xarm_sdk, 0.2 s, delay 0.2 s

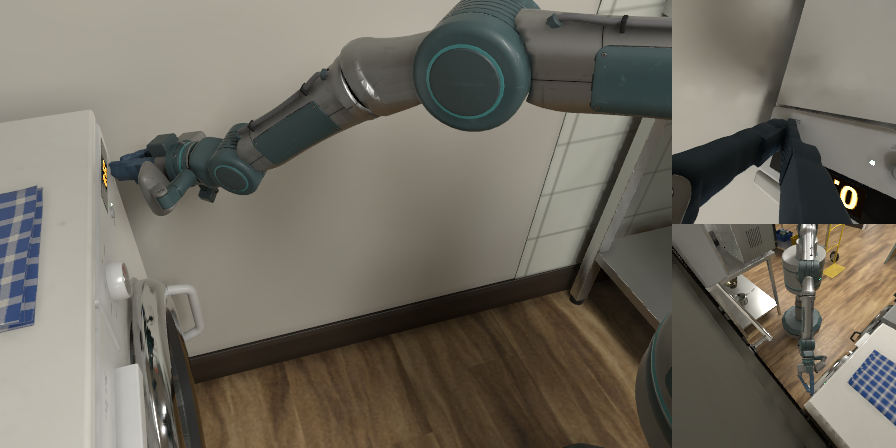R 708 -654 760, 72 -60 -35, 64 77 0, 0. Camera 592 154 1332, -21 -70 -68, -96 29 0
arm.set_servo_cartesian([707.5, -654.5, 759.9, 179.6, 69.4, 139.6])
arm.set_gripper_position(0)

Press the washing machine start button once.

arm.set_servo_cartesian([667.2, -646.8, 762.1, 179.7, 69.4, 139.8])
arm.set_gripper_position(2)
